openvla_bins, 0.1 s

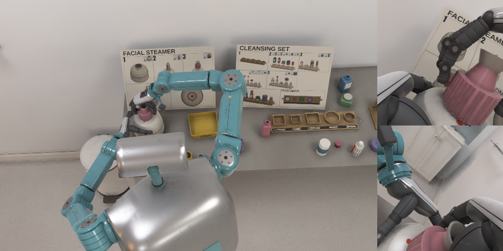R -190 -60 1807, 6 55 83, -99 -8 13, 67, tips 15 6 125, 21 88 125, 4 88 126. L -196 -20 1857, 86 -19 48, 45 73 -51, 96, tips 16 19 119, 22 -114 119, 5 -116 120. Base. Camera 1604, -5 -55 -83

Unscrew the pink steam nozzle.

129 129 128 129 145 151 177 128 128 128 128 128 128 128 128 128 128 128 128 128 128 128 255 128 128 128 128 128 128 128 128 128 128 128 128
